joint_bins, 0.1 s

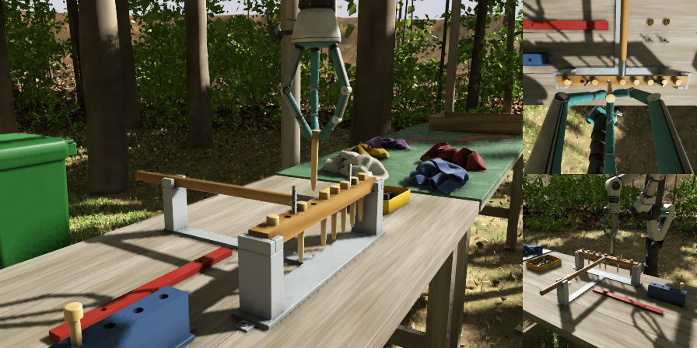R joints 151 -6 102 122 38 62 -104, 305 -531 267, 0 0 -100, -99 -14 0, 14, tips 0 -13 198, 12 7 199, -12 7 199. Torso joints 315. Base. Camera 636 206 369, -29 -93 -21, -95 30 -1

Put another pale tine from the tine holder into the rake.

127 129 131 131 131 123 126 1 128 128 128 128 128 128 128 128 128 128 128 128 128
